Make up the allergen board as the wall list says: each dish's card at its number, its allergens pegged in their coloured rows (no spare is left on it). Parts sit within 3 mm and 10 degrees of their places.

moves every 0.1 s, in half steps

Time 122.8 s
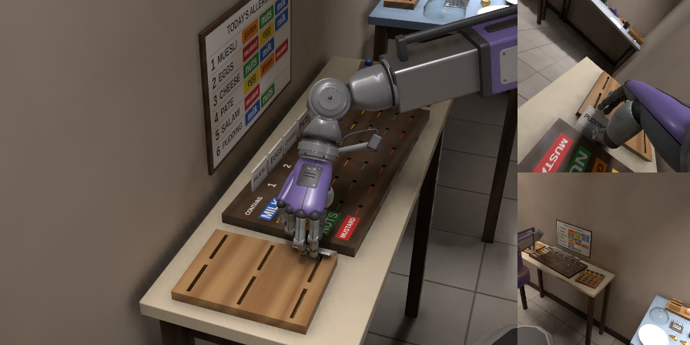C532 R515670474500600500463500407031t515524622i524571623m507570623r491531578l482532570e546615505

R502508501
R503502505
R505498511
R505498511
R504496507
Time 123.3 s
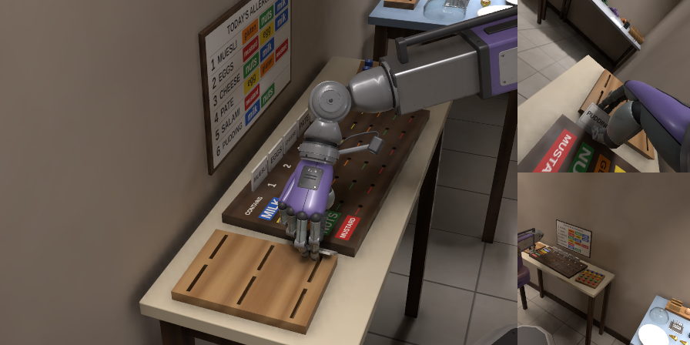C532 R516671475500600500463500407031t515524622i524571623m507570623r491531578l482532570e547616506

R503496503
R503494505
R503492505
R504490507
R504488509
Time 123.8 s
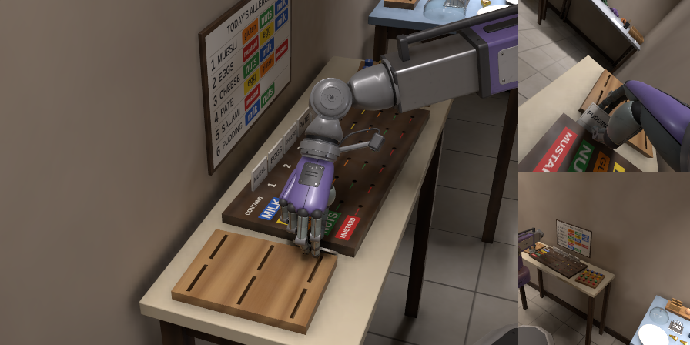C532 R516670476500600500463500407031t515524622i524571623m507570623r491531578l482532570e547615507

R505488511
R505486511
R505486511
R507488511
R507490511
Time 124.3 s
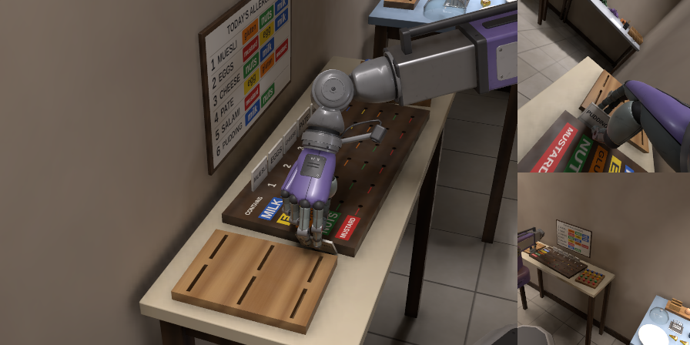C532 R517668478500600500463500407031t515524622i524571623m507570623r491531578l482532570e548613509

R507492511
R505492513
R505494513
R505494511
R504500507
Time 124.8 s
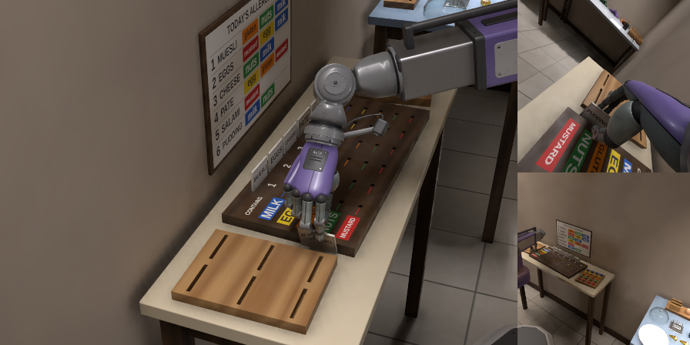C532 R518667481500600500463500407031t515524622i524571623m507570623r491531578l482532570e550612511

R503504505
R503508505
R503508505
R503508505
R503506503
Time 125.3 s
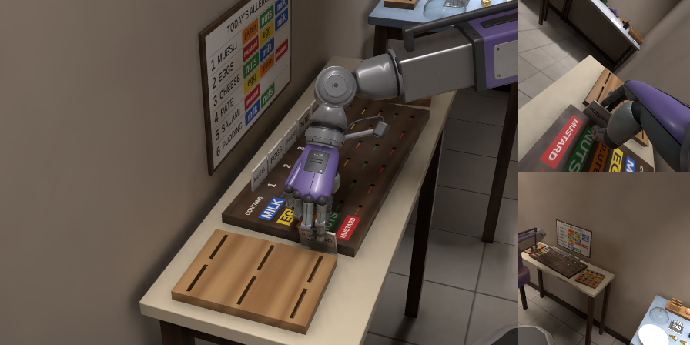C532 R519669482500600500463500407031t515524622i524571623m507570623r491531578l482532570e550613512

hold
R502500501
hold
hold
Rt500503500i500496500m500497500
